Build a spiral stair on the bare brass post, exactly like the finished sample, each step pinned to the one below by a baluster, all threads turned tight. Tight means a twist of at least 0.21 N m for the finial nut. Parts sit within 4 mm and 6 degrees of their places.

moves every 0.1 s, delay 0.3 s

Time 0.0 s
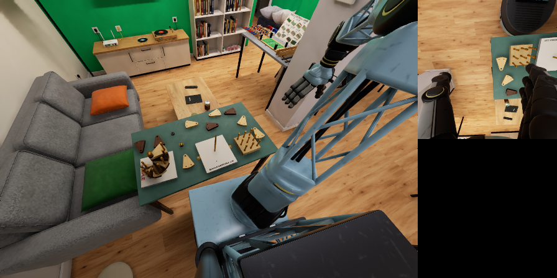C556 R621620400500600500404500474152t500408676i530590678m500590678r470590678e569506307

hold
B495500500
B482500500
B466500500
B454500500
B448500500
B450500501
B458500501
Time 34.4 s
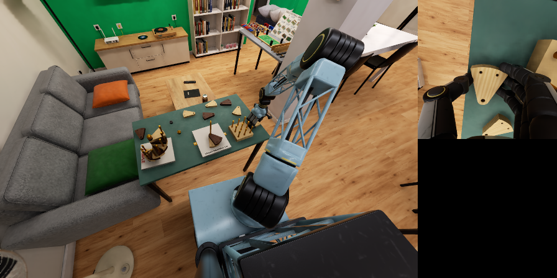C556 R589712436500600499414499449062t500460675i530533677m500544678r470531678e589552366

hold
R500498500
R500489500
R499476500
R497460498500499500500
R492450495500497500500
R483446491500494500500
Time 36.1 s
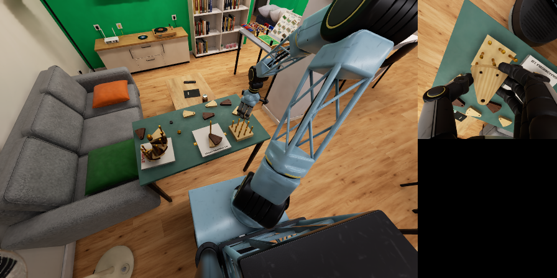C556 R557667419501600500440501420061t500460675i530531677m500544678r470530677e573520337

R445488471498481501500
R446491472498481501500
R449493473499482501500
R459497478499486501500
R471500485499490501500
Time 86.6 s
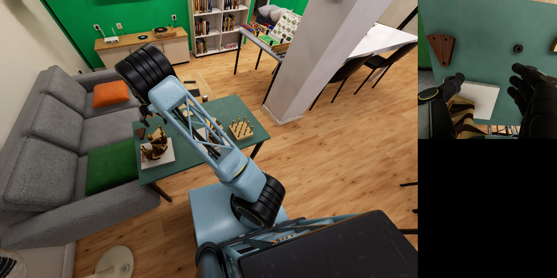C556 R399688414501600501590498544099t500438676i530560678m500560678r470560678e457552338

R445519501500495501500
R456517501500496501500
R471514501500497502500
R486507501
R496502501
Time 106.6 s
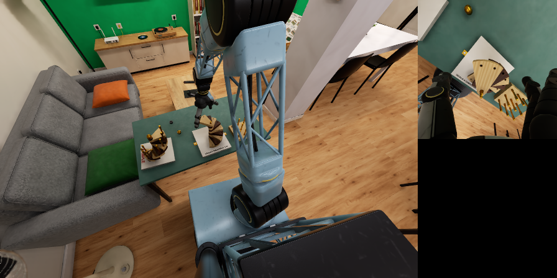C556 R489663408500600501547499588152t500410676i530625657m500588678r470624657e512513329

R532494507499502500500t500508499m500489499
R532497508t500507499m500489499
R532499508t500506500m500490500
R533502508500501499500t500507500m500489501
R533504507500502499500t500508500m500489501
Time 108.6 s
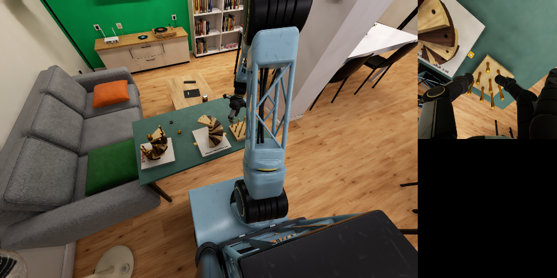C556 R541681421500600499554501584044t500459676i530625657m500526679r470624657e530521348

Rt500509497i500497503m500484494r500496503
R500500500t500502500i500500499m500501500r500500499
R500505500t500504500i500500499m500501501r500501499
R501512501t500502501i500502498m500502503
R501517501500500501500t500504500
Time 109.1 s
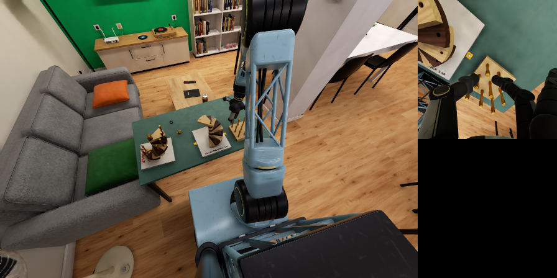C556 R541684421500600500554500584022t500471675i530624658m500516675r470622659e530524352

R500517501t500504500m500496500
R500511500t500504500m500495500
Rt500504500m500495500
Rt500504500m500495500
Rt500504500m500495500
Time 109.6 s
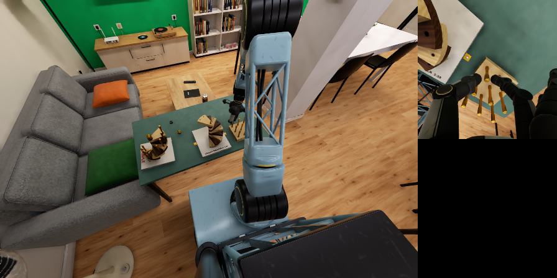C556 R541691422499600500554501584018t500476675i530625656m500517678r470625657e531527356

Rt500504500m500495500
Rt500502499i500499501m500495498
Rt500509497i500494505m500485493r500495505
Rt500515493i500493506m500475486r500493506
R500494500t500518492i500493506m500473485r500493506
R500483500t500518492i500492506r500492506
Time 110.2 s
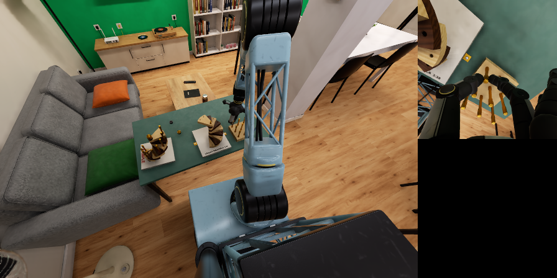C556 R541691422499600500554501584009t500480676i530625657m500512679r470625657e531528357

R499472496500502500500i500492506m500473486r500492506
R497466491500505500500t500517493i500492506r500492506
R493465480500512500500i500492505r500492505
R488466466500521499500i500492505r500492505
R481471455500527499500i500492505r500492505
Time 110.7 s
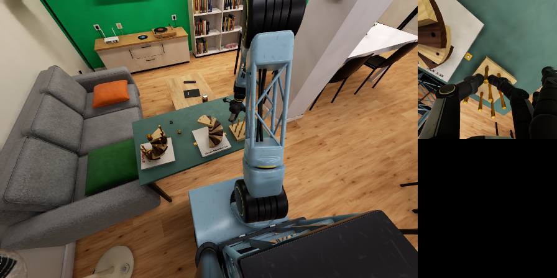C556 R541685421499600500555500583006t500481675i530614665m500510677r470615665e531524352

R475478453500531499500i500492505r500492505
R472485457499532499500
R469490462499531499500
R467494466499529499500
R464498469500529499500e487493477
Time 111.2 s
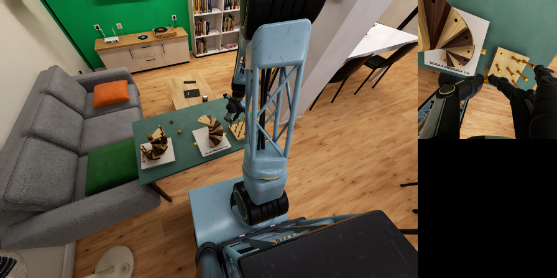C556 R534670404500600501582499557006t500481675i530603673m500510677r470603673e524511331

R461503473500529499500e485496482
R459510476499528499500e478502491
R457520479499527500500e470508501
R465526485499521500500
R479527492500513500500
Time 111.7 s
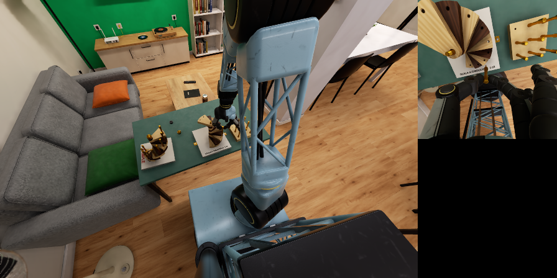C556 R516668386503600501600497506006t500481675i530599675m500510677r470600675e516507316

R492520498
R498510499
R500501500500500501500
hold
hold
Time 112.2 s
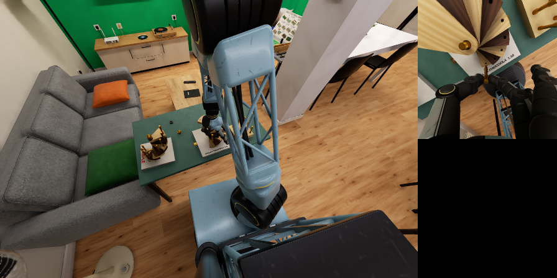C556 R502679379504600499597496474006t500481675i530599675m500510677r470599675e503512319

hold
R502507499
R503513499500500501500
R502515500
R501512501
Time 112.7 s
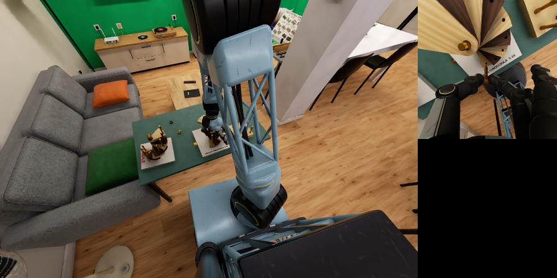C556 R502679379503600499597497474006t500481675i530599675m500510677r470599675e503512320

R500512499
R500514500
R500513500
R500512499
R500507500
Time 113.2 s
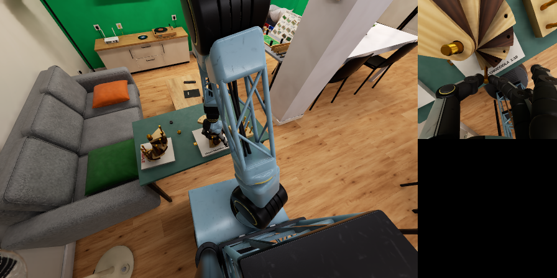C556 R503686379502600499597497474006t500481675i530599675m500510677r470599675e502515326

R500502500
hold
hold
Rt500513495m500479490
R500500500500501500500t500504498m500493497
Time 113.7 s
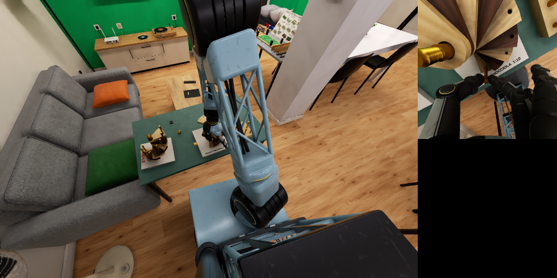C556 R503691379502600499597497474006t500481675i530599675m500510677r470599675e500517331

Rt500499500m500501500
R500498500
R501490500t500499500
R503481501500499500500t500499500m500500499
R512478504500500500500t500497500m500502499
R523480509500501500500t500492500i500508495m500509499r500508495
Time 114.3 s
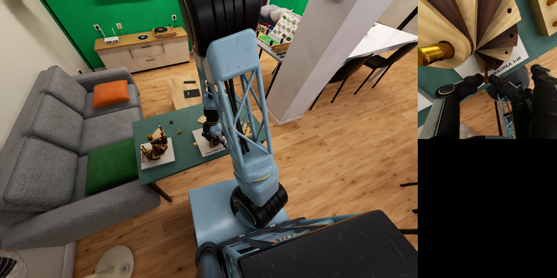C556 R503691379502600499596497473009t500480675i530599675m500513678r470599675e500517330

R540487516500503501500t500491500i500514491m500512500r500514491
R553494520500503501500t500494501i500519487m500509501r500519487
R560500523500504501500t500498501i500515489m500505501
R560503524500504500500t500501501i500513490r500512491
R559506523501504500500t500502500r500508494
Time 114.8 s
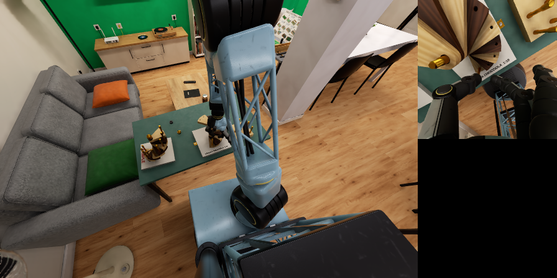C556 R512681383502600499596498472022t500474675i530605672m500519677r470605671e507513326

R556507521501503500500t500502500i500505496
R545506517501503500500i500502498r500502498
R531505512500502500500r500502498
R516503506i500501499
Rr500503497
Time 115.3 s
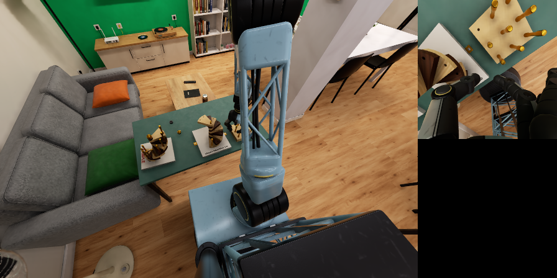C556 R542683395500600499594500466028t500473676i530623658m500523678r470623658e521516338

hold
hold
hold
R500508501t500502500m500499500r500503497
R500516501501500500500t500505500m500496500
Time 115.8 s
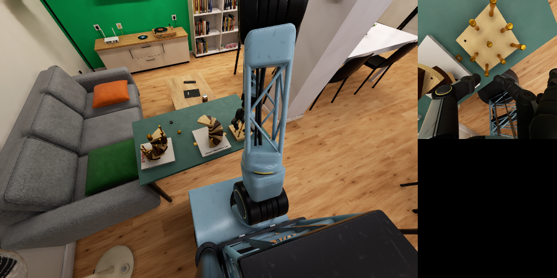C556 R550685398500600499593500464027t500473676i530625657m500524678r470622659e525518343

R500518501
R500514499t500505500m500495500r500503497
R500507499t500505500m500495500
Rt500505500
Rt500505500m500495500
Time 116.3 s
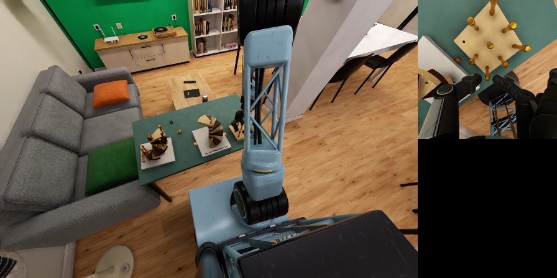C556 R550690398500600500593500464021t500477676i530625657m500521678r470621660e526520346

Rt500505500m500495500
Rt500505500m500495500
Rt500503499i500499501m500495498
Rt500510495i500494505m500484492r500500499
R500499500t500516492i500493506m500474487r500496503
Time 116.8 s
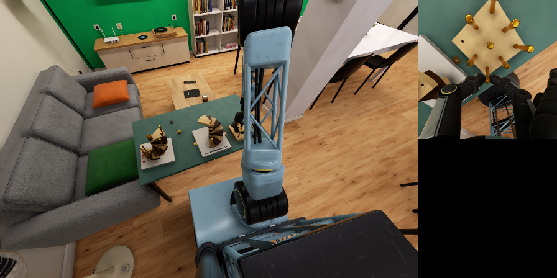C556 R550691398500600500593500464009t500483676i530625657m500515679r470621660e526521348

R500490500t500518491i500493506m500473486r500493505
R499479500t500518492i500492506m500472486r500494504
R495471498i500492506r500496503
R488469496i500492506e494483471
R473470490499501499500i500492505r500501499e495481466
R459473485i500492505
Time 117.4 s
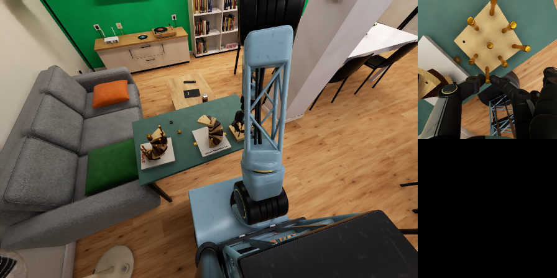C556 R550687398500600500593500464006t500485675i530617663m500514677r470610669e525519344

R449479481499500499500i500492505
R445485480499499499500i500492505
R445492480499500499500
R446498480499500499500
R457506485499500499500
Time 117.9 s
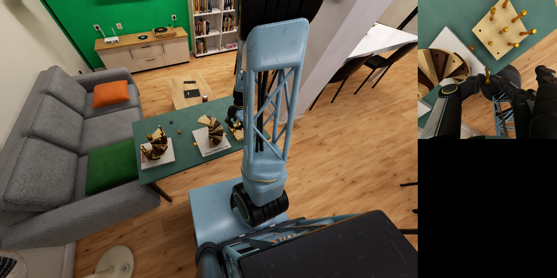C556 R535673392501600500593499463006t500485675i530605671m500514677r470604673e520510327

R473512490
R488510495
R496504498
hold
hold
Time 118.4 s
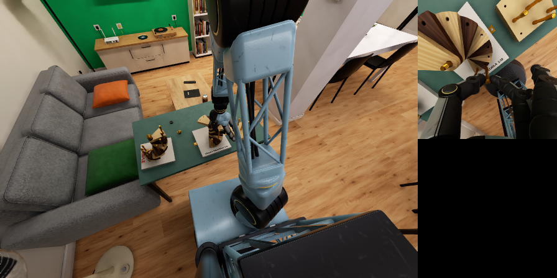C556 R512674384504600499593496464006t500485675i530599675m500514677r470603673e510509319

R502505502
R503510503499500500500
R502512502
R501510501
R501510499
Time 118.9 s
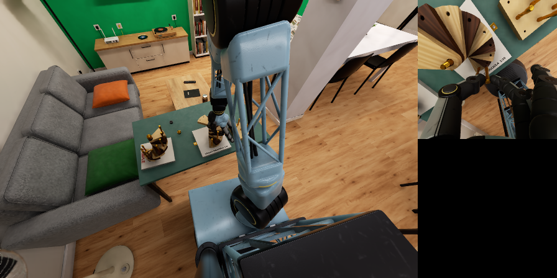C556 R511675383503600499593497464006t500485675i530599675m500514677r470603673e509510321

R500510500
R498508499
R497505498
R496503497
R495501497
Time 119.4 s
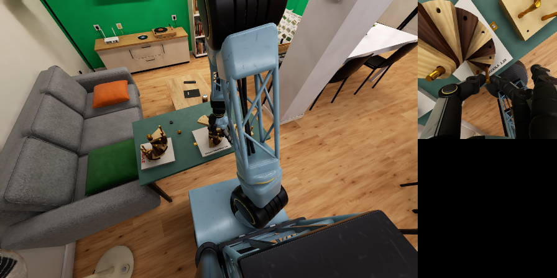C556 R511681384503600498593496464006t500485675i530599675m500514677r470603673e507513326

hold
hold
hold
R501503501
R502505502499500502500
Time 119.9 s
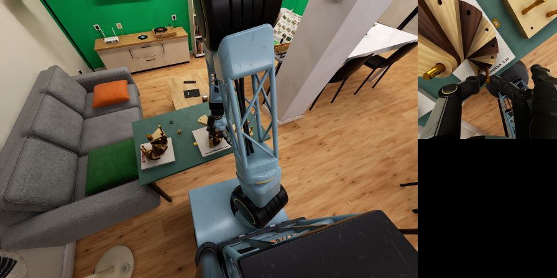C556 R509683383504600498593496464006t500485675i530599675m500514677r470603673e506513327

R502507502
R502507501
R500505499
hold
hold
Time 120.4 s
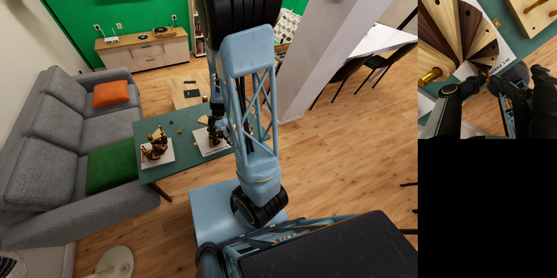C556 R510685383502600497593497464006t500485675i530599675m500514677r470603673e507515329

hold
Rt500513494m500479490r500504498
R500500500t500504498m500492497r500501499
Rt500499500m500500501r500500501
R500498500m500501500r500499501
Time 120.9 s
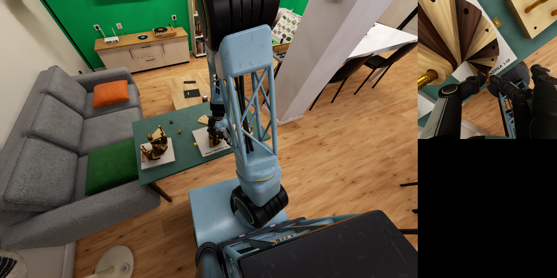C556 R510686383502600497593497464006t500485675i530599675m500514677r470603673e507515331

R500490500
R501480501t500499500m500501499
R506473504t500497500i500503498m500502499r500501499
R514472510500502500500t500492500i500511494m500507500r500508495
R527480520500505500500t500491500i500518489m500508500r500512492
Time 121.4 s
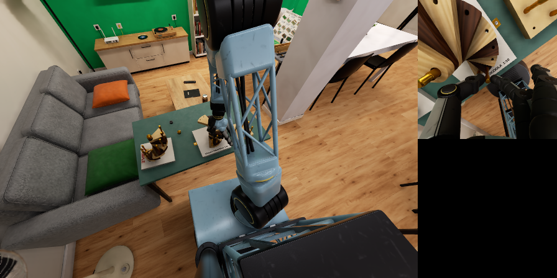C556 R510684383502600497593497464010t500483675i530599675m500516678r470604673e507514329

R539490529500507500500t500493500i500518487r500512491
R547503535501507500500m500503500
R549512536501507501500i500509493r500505496
R548519534501508501500r500507495
R545521532502508500500i500508493e518519539
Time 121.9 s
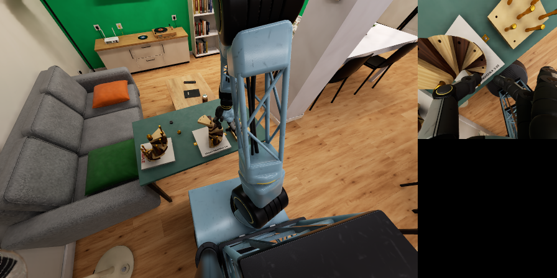C556 R522674393501600497590498457026t500474676i530614666m500524678r470613666e513511325

R535520525502506500500i500505496r500505496e516517531
R523516517502504500500i500505496r500507494e512513522
R511510508
R504503502i500503497
Rr500502498
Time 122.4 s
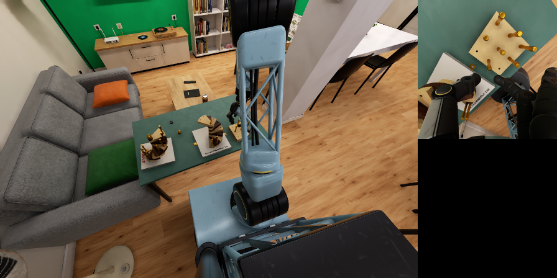C556 R543683409499600499584500446027t500474676i530621661m500524678r470619662e521520344

Ri500503497
R499502500t500501500i500503497m500499500
R499508500t500504500i500503497m500496500
R499515500
R500517500t500504500m500496500
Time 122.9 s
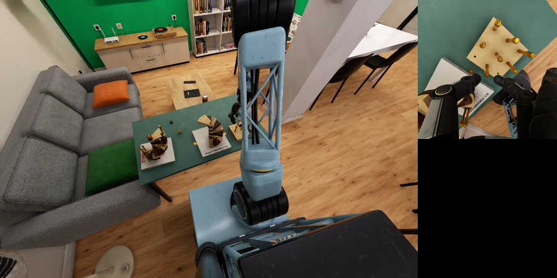C556 R546685410500600500584500446027t500474676i530622660m500524678r470623659e523521347

R500514500t500504500m500496500
R500508499t500504500m500496500
Rt500504500m500496500
Rt500504500m500496500
Rt500504500m500496500
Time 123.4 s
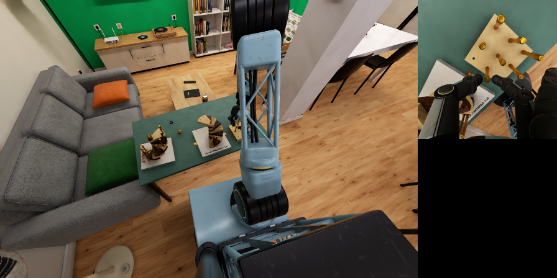C556 R545691410500600500584500446017t500478676i530621660m500519678r470622660e523525352

Rt500504500m500496500
Rt500502499m500496498
Rt500508496i500501499m500485493r500499500
R500498500t500515493i500497503m500476488r500496503
R500489500t500518492i500493505m500473487r500493506
R499479500i500492506r500494505
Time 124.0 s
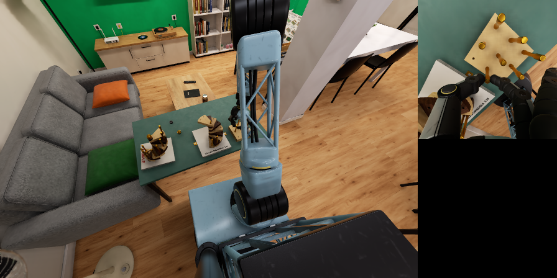C556 R545692410500600500584500446009t500483676i530621660m500515678r470622660e523525352

R497470498500501500500i500492506r500495503
R494466496499502500500i500492505r500495503
R483463488499505499500i500492505r500497502
R471464480499509499500
R460470474499511499500i500494503e487480458
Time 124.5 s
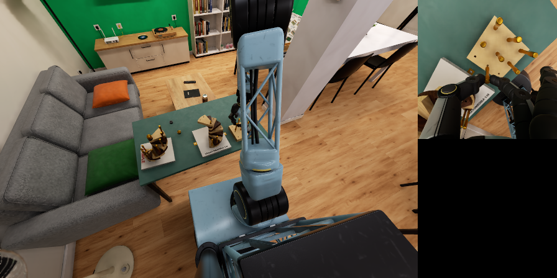C556 R545684410500600500584500445006t500484675i530613667m500513677r470612668e522521346

R457479471498513499500e488484462
R456489470498513498500i500494503r500503498e485489469
R456497470498513499500i500494503
R466506478499510499500
R481512487499506500500
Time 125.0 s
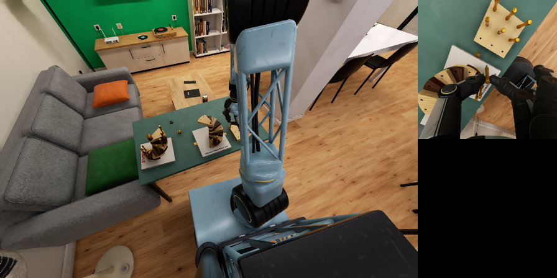C556 R530668399501600499574499432006t500484675i530602673m500513677r470606672e516511327

R491510494i500497501
hold
hold
hold
R501507501
